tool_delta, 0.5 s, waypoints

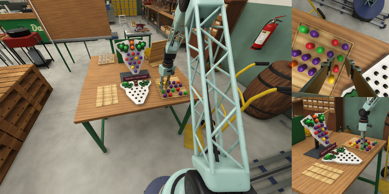R 178 696 843, -1 100 0, -90 -1 -43, 40. Camera 1591, 0 70 71, 100 0 0

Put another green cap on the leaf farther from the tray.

R498500529501500504500
